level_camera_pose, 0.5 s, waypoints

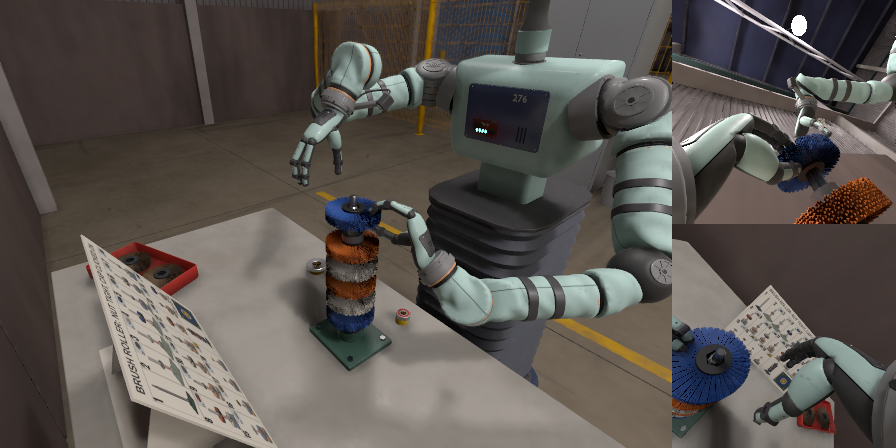R -27 227 630, 2 100 -1, -76 1 -65, 69, tips 12 -1 105, 20 80 106, 5 80 106. L 69 282 557, -86 0 51, 0 100 0, 17, tips 12 -24 105, 20 -54 106, 6 -54 105. Base. Camera 585, 0 46 89, 100 0 0
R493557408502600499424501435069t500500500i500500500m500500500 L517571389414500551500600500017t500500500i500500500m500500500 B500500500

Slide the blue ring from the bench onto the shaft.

R484581433504600499427503431069 L517576389414500551500600500003t503476490i498512496m499511495
